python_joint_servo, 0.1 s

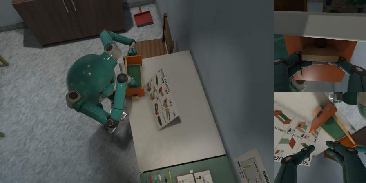R joints 106 18 -43 113 86 -95 -67, 298 160 289, -1 46 -89, -100 0 1, 29, tips 0 -24 145, 12 22 146, -12 23 147. L joints -44 29 27 94 -24 96 -36, 76 395 62, 66 -74 11, 75 66 -1, 35, tips 0 26 130, 12 -27 131, -12 -27 131. Torso joints 430. Base. Camera 885 -412 1827, -30 30 -90, 79 62 -6
right.servo_j([1.842, 0.315, -0.756, 1.965, 1.497, -1.655, -1.162])
right.gripper.move(0.029)
right.move_thumb(0.000, -0.024, 0.145)
right.move_index(0.012, 0.022, 0.146)
right.move_middle(-0.012, 0.023, 0.147)
left.servo_j([-0.769, 0.510, 0.469, 1.633, -0.423, 1.669, -0.622])
left.gripper.move(0.035)
left.move_thumb(0.000, 0.026, 0.130)
left.move_index(0.012, -0.027, 0.131)
left.move_middle(-0.012, -0.027, 0.131)
torso.move(0.430)
base.move(0.000, 0.000, 0.000)

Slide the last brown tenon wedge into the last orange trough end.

right.move_index(0.012, 0.023, 0.146)
left.servo_j([-0.770, 0.510, 0.469, 1.635, -0.424, 1.667, -0.622])
left.gripper.move(0.039)
left.move_thumb(0.000, 0.028, 0.130)
left.move_index(0.012, -0.029, 0.130)
left.move_middle(-0.012, -0.029, 0.131)
